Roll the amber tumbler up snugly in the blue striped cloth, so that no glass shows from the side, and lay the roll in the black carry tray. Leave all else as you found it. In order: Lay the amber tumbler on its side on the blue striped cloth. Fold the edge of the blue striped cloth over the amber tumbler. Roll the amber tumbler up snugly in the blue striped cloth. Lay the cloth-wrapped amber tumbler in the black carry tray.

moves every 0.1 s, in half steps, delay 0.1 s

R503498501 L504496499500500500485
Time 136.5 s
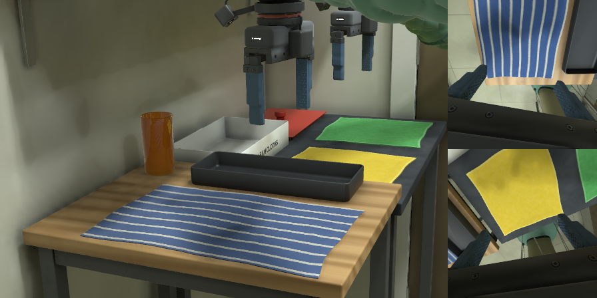C516 R561557586500600500563500578110e654550658 L516553485500600500562500578110e554498365

L498500511501498504500
L486506531504494509500
L479508546506492515500e442460527
L476510550508492516500e439452530
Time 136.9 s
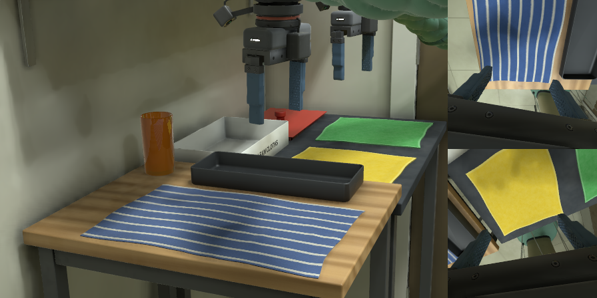C516 R561557586500600500563500578110e654550658 L514555489496600501560501580095e551496366

L477508547508492516500e456486530
R504496499 L477510547508492516500e483556534
L478510549508492516500e502606540
L479510551508492516500e504610544
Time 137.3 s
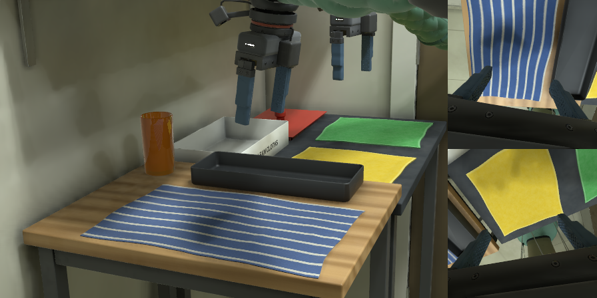C516 R561557586500600500563500578110e653550658 L509557499485599506555504583095e542495372

L475510557509490518500
L463514576511486524500
L454520597513484529500
L449520607514484531500
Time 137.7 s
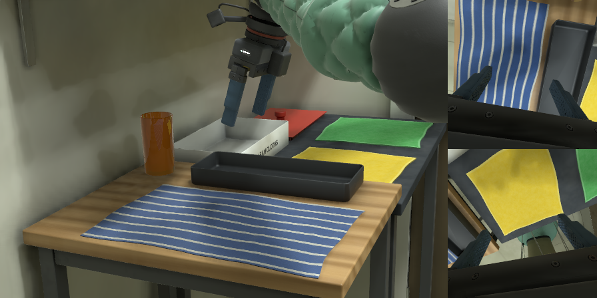C516 R561557586500600500563500578110e653550658 L501561513470595510548505588095e543516382

L448518605517482532500
L449514601517482534500
L449514601515482535500
L449512603515482535500
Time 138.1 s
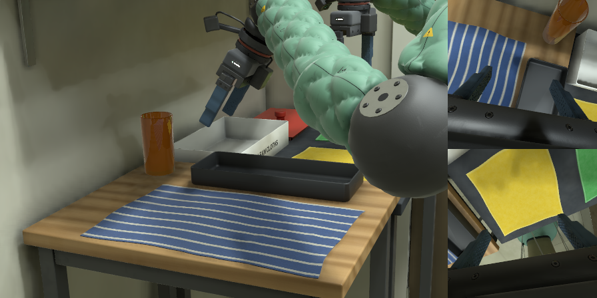C516 R561557586500600500563500578110e653550658 L490565534448584515535505594095e542540402

L449512603515482535500
L449514603517482534500e509568612
L456510587513484529500e505552597
L474504551509490518500
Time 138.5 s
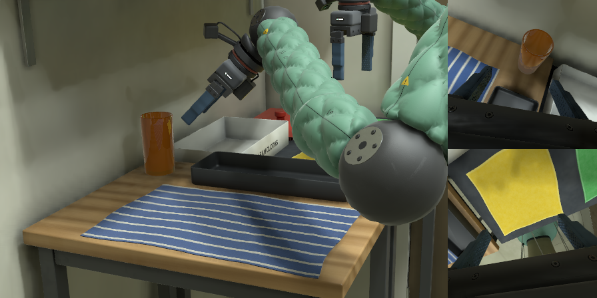C516 R561557586500600500563500578110e653550658 L479568556429568515522501598095e543556424

L493500515
hold
hold
hold
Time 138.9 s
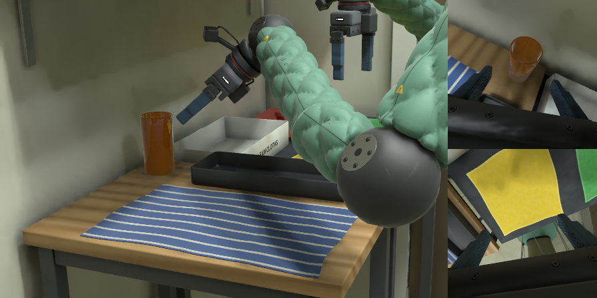C516 R561557586500600500563500578110e653550657 L477569560425564515519500598095e544560431

hold
hold
L504496500
hold
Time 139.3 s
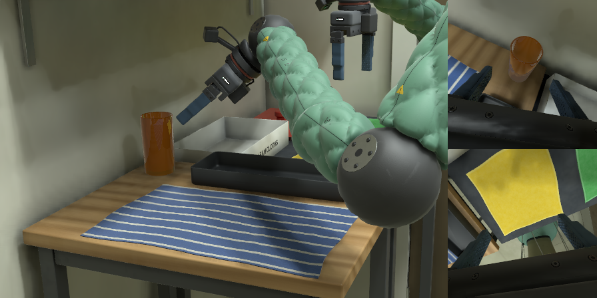C516 R561557586500600500563500578110e653550658 L477569560425564515519500598095e544560431

hold
hold
L479516506
L455536511
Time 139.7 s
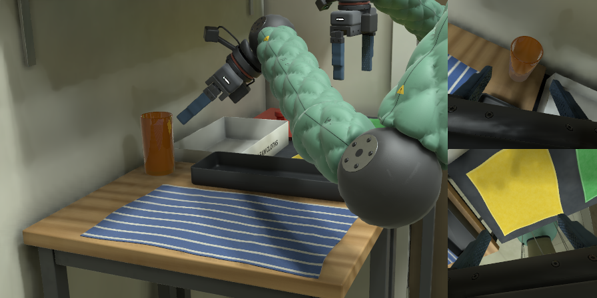C516 R561557586500600500563500578110e653550658 L477569560425564515519500598095e544560431

L445546513
R503498501 L449544511
L454536509
L464528507e489498521
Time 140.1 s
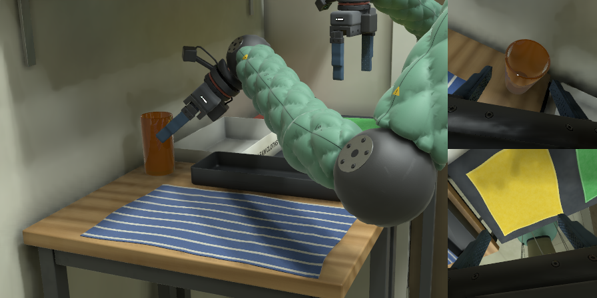C516 R561557586500600500563500578110e653550658 L465579562425564515519500598095e544561434

L468524506
L471524507
L482514505
hold
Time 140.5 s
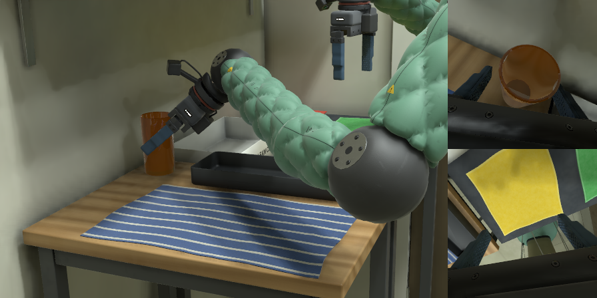C516 R561557586500600500563500578110e653550658 L458584563425564515519500598095e542560437

hold
L504496499498500501460
L504496499498500501460
L503496501500500500460
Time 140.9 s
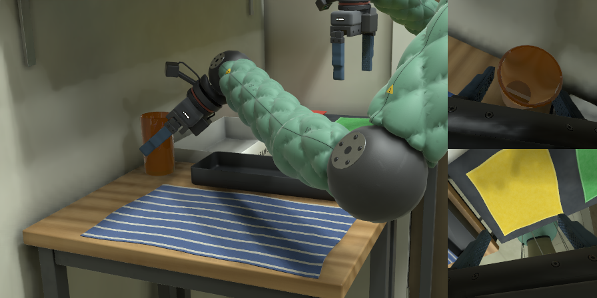C516 R561557586500600500563500578110e653550658 L458585563425564514519501598076e542560437

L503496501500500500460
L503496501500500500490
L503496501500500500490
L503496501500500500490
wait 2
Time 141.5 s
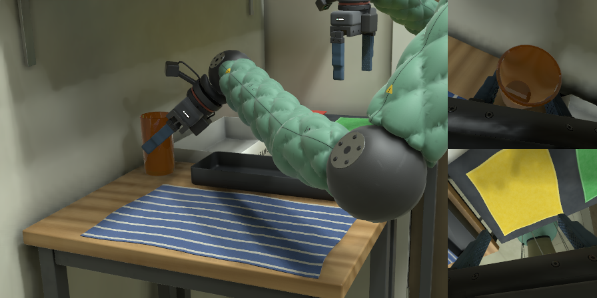C516 R561557586500600500563500578110e653550658 L458585563425565514519501598061e542560437

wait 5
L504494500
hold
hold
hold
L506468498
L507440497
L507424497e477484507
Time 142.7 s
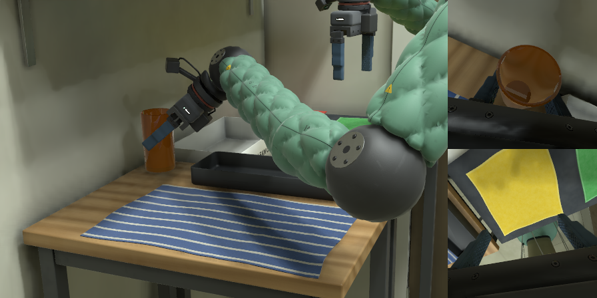C516 R561557586500600500563500578110e653550658 L458581563425564514519501598061e542560437

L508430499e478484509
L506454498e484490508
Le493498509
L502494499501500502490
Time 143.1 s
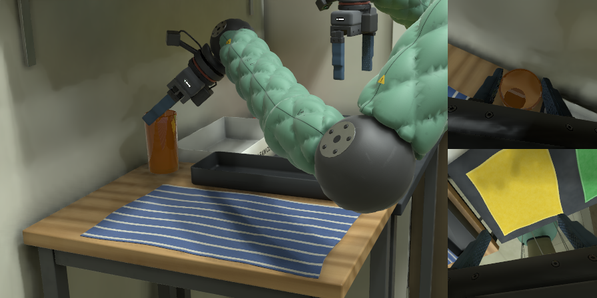C516 R561557586500600500563500578110e653550658 L459570563425565514519501598062e538557437

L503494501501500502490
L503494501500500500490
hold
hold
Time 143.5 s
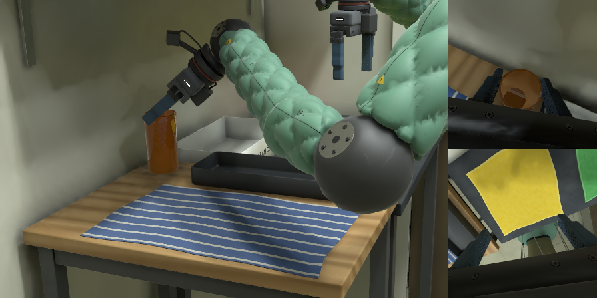C516 R561557586500600500563500578110e653550658 L459570563425565514519501598062e538557437

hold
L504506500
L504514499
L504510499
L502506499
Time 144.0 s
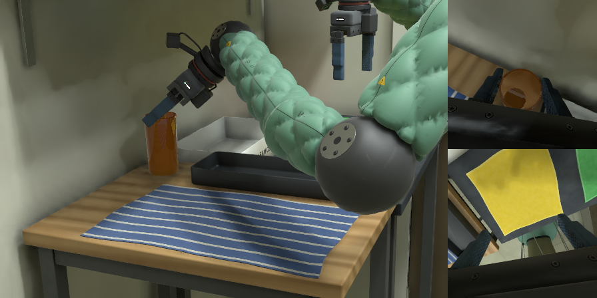C516 R561557586500600500563500578110e653550658 L459571563425564514519501598062e539557437

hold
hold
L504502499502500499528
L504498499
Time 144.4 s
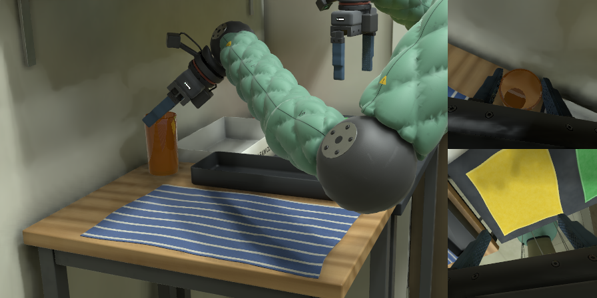C516 R561557586500600500563500578110e653550657 L459571563425564514519501598062e539557437

L504496500
L504498500
L504512500
L504528499
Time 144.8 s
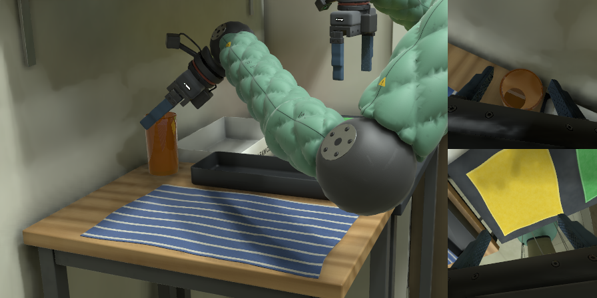C516 R561557586500600500563500578110e653550658 L459572563425565515519500598090e539558437

L502538499501498502500
L503540501e507508508
L503542501e507508508
L502534499
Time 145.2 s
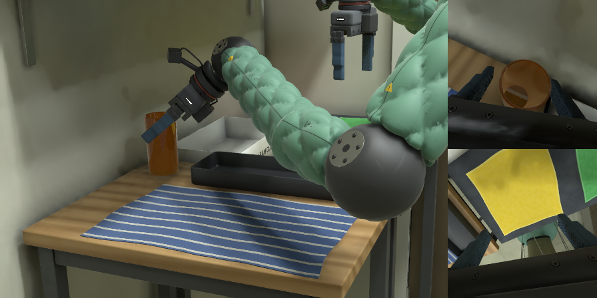C516 R561557586500600500563500578110e653550658 L459579563425564514518500598090e541560437

L502522499
hold
hold
L504496500
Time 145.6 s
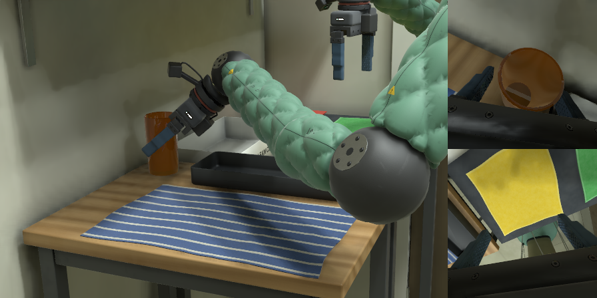C516 R561557586500600500563500578110e653550658 L459585563424564514518500598090e543561437

L504496500500500500460
L503496501500500500460
L503496501500500500460
L503496501500500500460
L502498499500500500490
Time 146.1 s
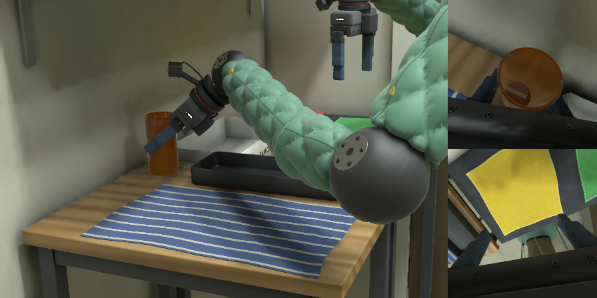C516 R561557586500600500563500578110e653550658 L459585563425564514518500598061e543561437

L502496499500500500490
L502496499500500500490
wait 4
L506470500
L508442499
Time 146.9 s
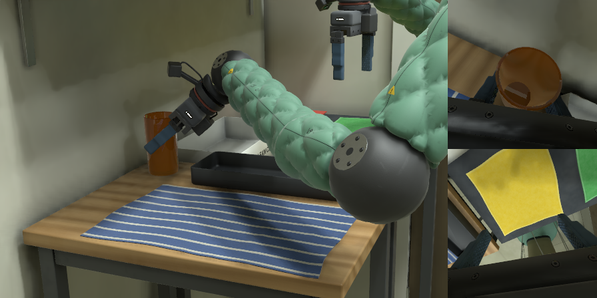C516 R561557586500600500563500578110e653550658 L459584563425564514518500598061e543561437

L509424496
L509428496e478484504
L506450498
hold
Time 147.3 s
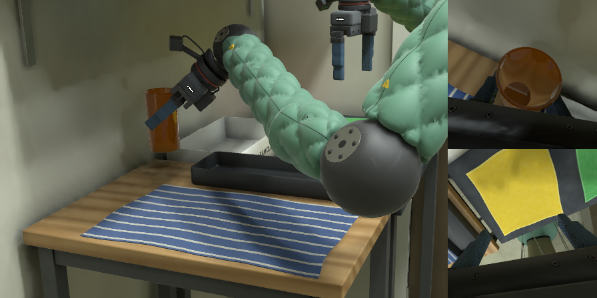C516 R561557586500600500563500578110e653550658 L460571562425564514518500598061e540558436

hold
hold
L514498475506492489500
L526500451512484476500
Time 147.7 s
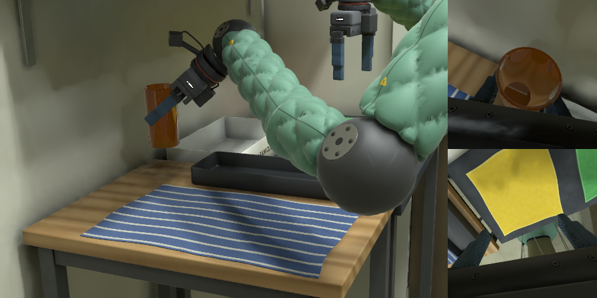C516 R561557586500600500563500578110e653550658 L460571562425565514518499598061e539558436

L534500438516480470500
L535500440516478470500e523508476
L534500442514478469500
L532500443514478469500
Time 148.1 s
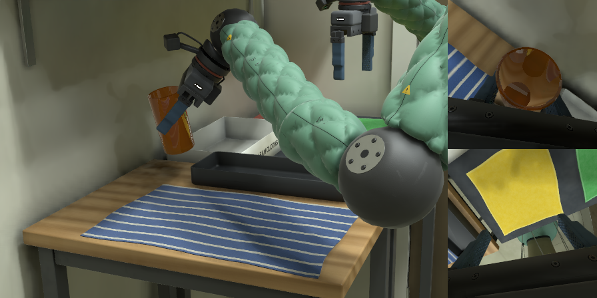C516 R561557586500600500563500578110e653550658 L467571550438577512502486599061e544559430

L534502442516478468500
L533502440516478468500
L534500444515480471500
L532500445515480471500
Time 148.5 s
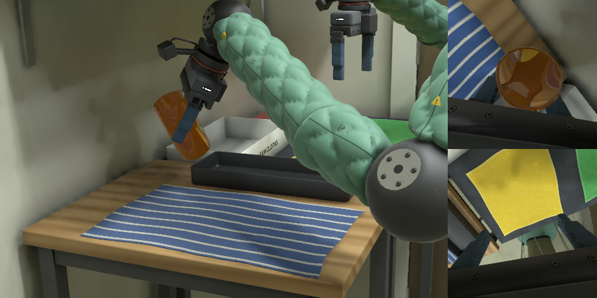C516 R561557586500600500563500578110e653550658 L473572538455588513483477596061e551561424

L532502445514478469500
L531504447514478469500e532514488
L532506449514478469500e534514489
L531506452516480468500e538516492
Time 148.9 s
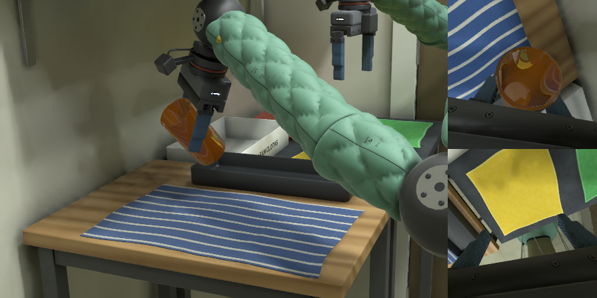C516 R561557586500600500563500578110e653550658 L479574527472594518463473589061e559564419

L532508449516480468500e541520495
L531510447515480471500
L532512449515480471500
L532514449514478469500e534504478
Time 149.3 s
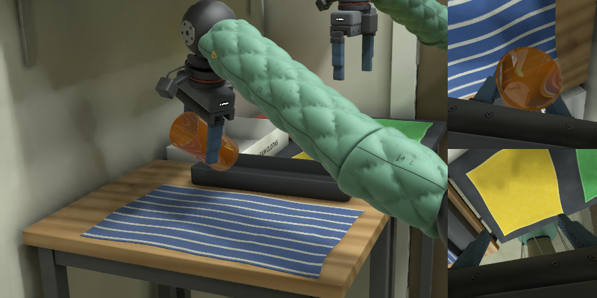C516 R561557586500600500563500578110e653550658 L485576516490596526445473579061e569568416

L532516449514478469500e525490460
L530518450516478468500e531494469
L529522453516480468500e536502478
L528522457516480468500e528490466
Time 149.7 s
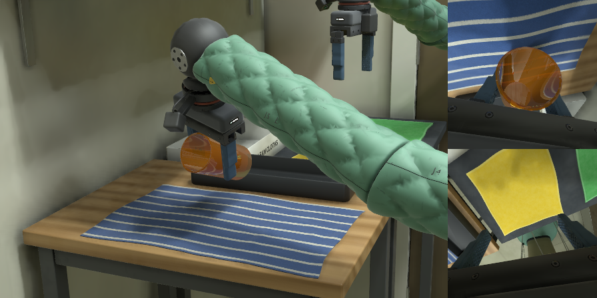C516 R561557586500600500563500578110e653550658 L491581506507593536428479567061e578568409

L527522458514480469500e528492468
L526520456514478469500e538506488
L527520458515478471500e545518504
L527522460515480471500e536504488
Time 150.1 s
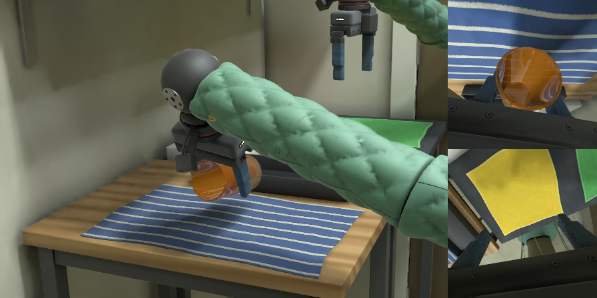C516 R561557586500600500563500578110e653550658 L496586497520585548416490553061e586568404

L522526468512484476500e518486469
L514530475509490484500e510486475
L508534488505496492500
L503534497501498497500
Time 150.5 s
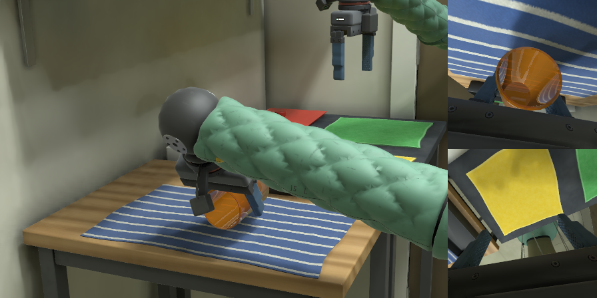C516 R561557586500600500563500578110e653550658 L500592491527578557410499544061e594567399

L503522501
hold
hold
hold
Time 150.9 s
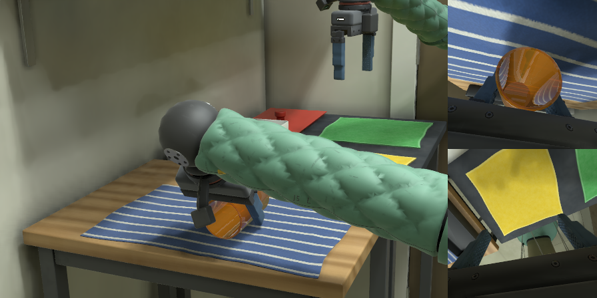C516 R562557586500600500563500578110e653550658 L500595491527578557410499544061e595567400

L504508500500500500529
L504508500
hold
hold
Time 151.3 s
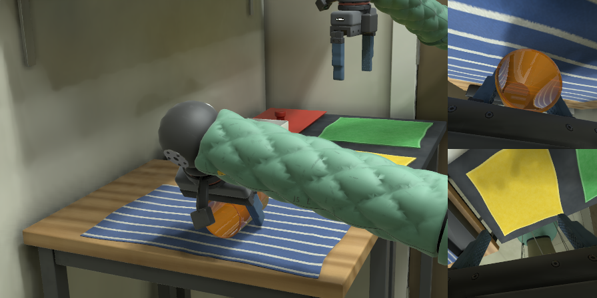C516 R561557586500600500563500578110e653550658 L499596491527577557410499544073e595568400

hold
hold
hold
hold
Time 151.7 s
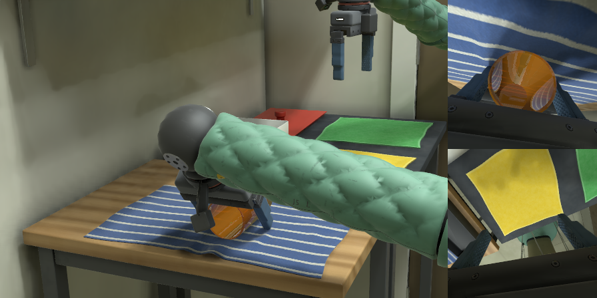C516 R561557586500600500563500578110e653550658 L499596491528577557410500544090e595568400

L504492500
L503464497
L500430494
L499410492
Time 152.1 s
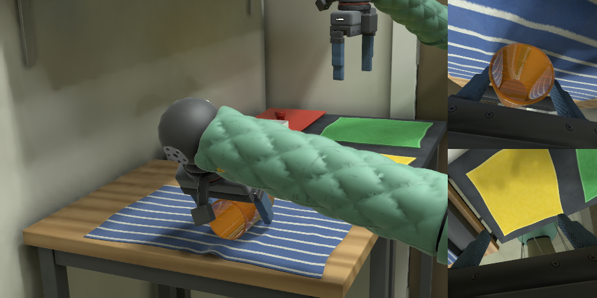C516 R561557586500600500563500578110e653550658 L500592491527577557410500544090e595567399

L499412492
L500442496
L502476499
hold
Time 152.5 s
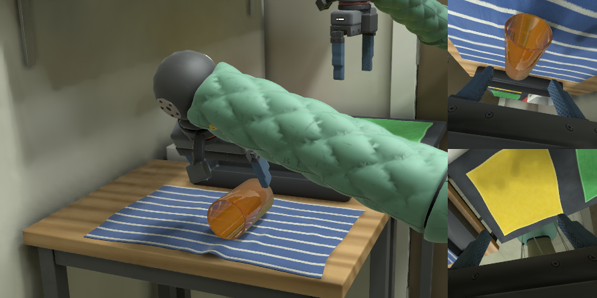C516 R561557586500600500563500578110e653550658 L499578489527578557410499544090e591564396

hold
hold
hold
hold
L512500487498514505460e485472472
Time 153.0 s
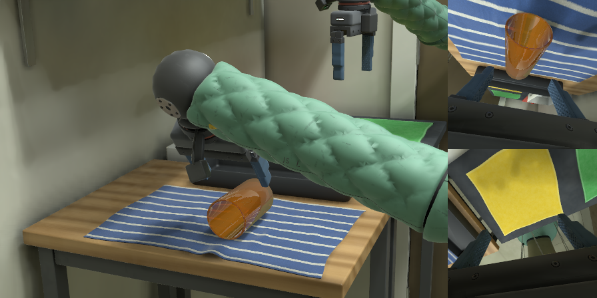C516 R561557586500600500563500578110e653550658 L499578489527577557410499544090e591564396

L522502472494528513460e476444438
L527502464494534517460e478440438
L528504466496534517460
L528504466495534515472
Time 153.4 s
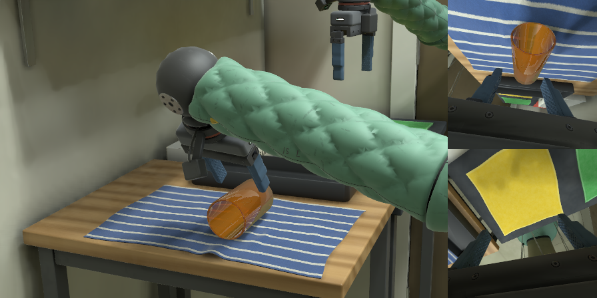C516 R561557586500600500563500578110e653550658 L502579485530581550418495557054e589556387

L526504467493534515500
L526502467494534517500
R502498493500500500460e489496500 L524502467494534517500
R494504455500496500460e460474507 L524504467494534517500
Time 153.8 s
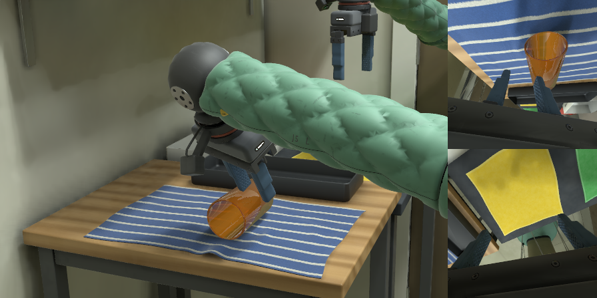C516 R561557586500600500563500578110e654550658 L507580478531586539435489575029e589549380

R486510413500494500460e425448512 L524504467493534515500
R484514391500492500460e403430509 L522506468495534515500
R482516385500492500462e394422502 L522506468495534515500
R483516389498494501500e392420492 L521506471496534517500
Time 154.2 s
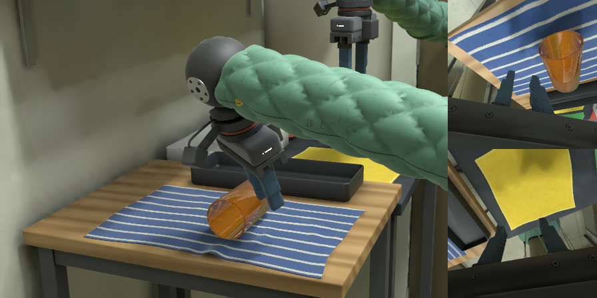C516 R559560572500600500560500580043e641541659 L511582471529591528457486589026e590542373

R485516388498494501500e390422480 L523506470494534517500
R486520390498492501500e401456454 L525508469494534517500
R486524390498492501500e422498429 L525508469493534515500
R486530392498492501500e438522417 L521508471493534515500
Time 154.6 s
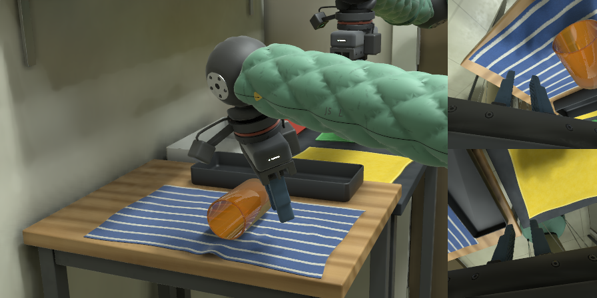C516 R555564549500600501556499583026e620527655 L515584465524595518482486597026e593535367

R484536391500492500500 L521510471494534517500
R485542399500492500500 L519514471496532517500
R486550396498492501500 L520514473494534517500
R485554405499492503500 L518512474494534517500
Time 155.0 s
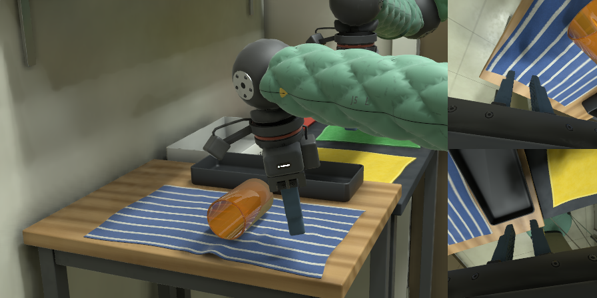C516 R551572527501600501551499586026e608532638 L519587459516598509507489599026e597528361

R486560407499492503500e465524415 L519512476493534515500
R486562409501492502500e467520414 L517514476495534515500
R488562413500492500500e472522415 L514514480495532515500
R491556431498494501500e482520432 L513520482496524512500
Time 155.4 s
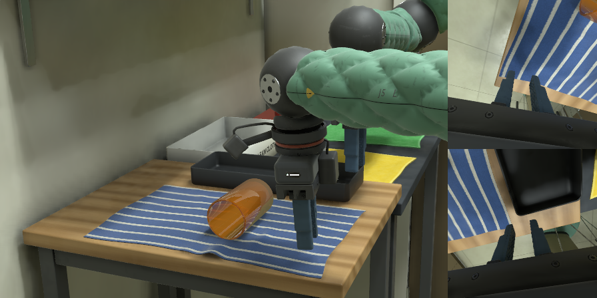C516 R548585507500600501546500589026e602538621 L522590453506600502532496595026e600521357

R494550455 L510524488497514508500
R498542479 L508528493
R502536495 L506528498
R503520501 L503518501
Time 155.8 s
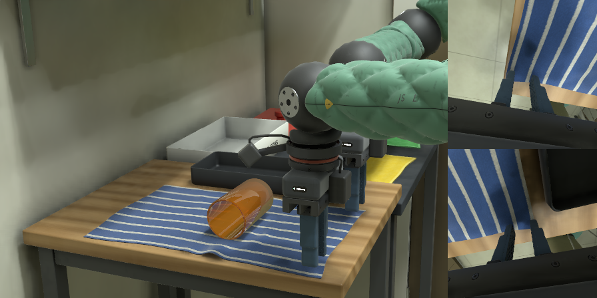C516 R546596497500600500544500590026e600542611 L524596450500600500543500590026e602518355

hold
L502504499
hold
R503504501500500500490 L503504501500500500491
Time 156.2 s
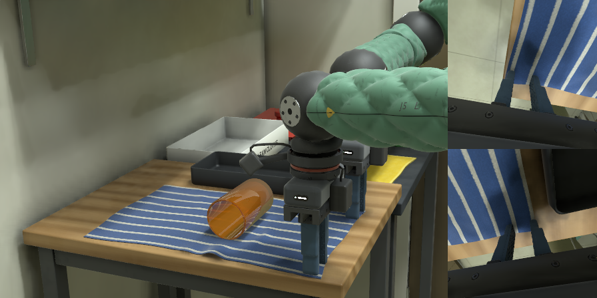C516 R546598497500600500544500590026e601542610 L524598451500600500543500590026e602519355

R501502497500500500490 L503502503
R498502494500500500490 L507502506500500500490
R497502493 L508500510
R499502492500500500495 L509500512500500500490
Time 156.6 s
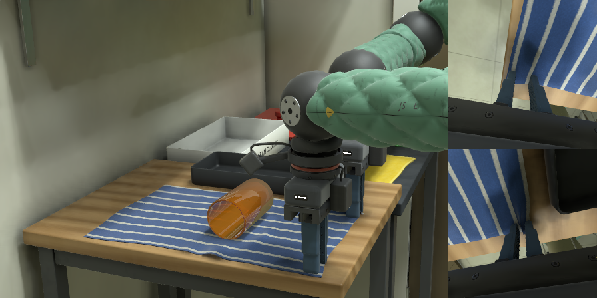C516 R545598496500600500544500590011e601542610 L524598451500600500543500590016e602519355

R498502490500500500495 L509500512500500500492
R498502490 L508500510500500500494
hold
L503500503502500499495
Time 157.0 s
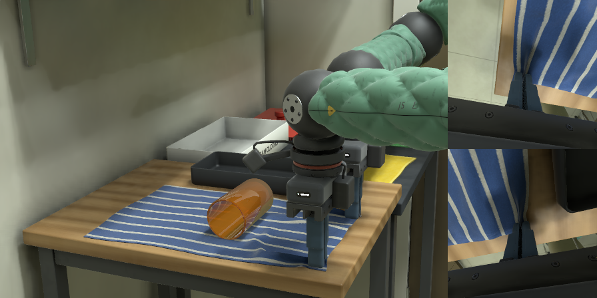C516 R544598494500600500544500590003e600542608 L525598453500600499543501590003e601520356

hold
R501496502 L501496502
R492474507 L492474507
R479446512e478472504 L479446512
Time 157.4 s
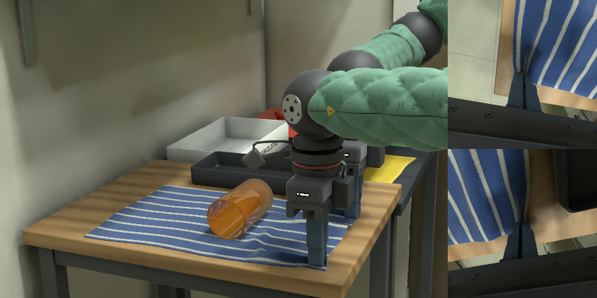C516 R544597494500600500544500590002e600542607 L525597453501600500544500590002e601520356

R472428515 L472428515
R473428514 L474430516
R486456509 L485454512
R498482505
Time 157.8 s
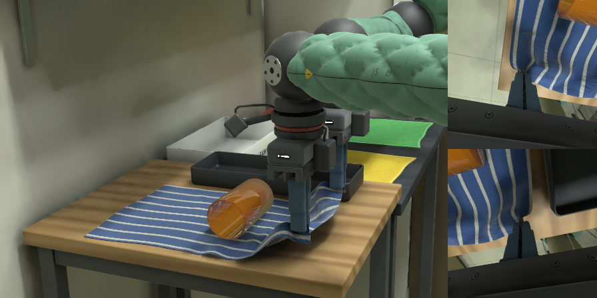C516 R538585497500600500544500590002e596537609 L519585456500600500543500590002e595518356

R503496501
L504498499
hold
hold
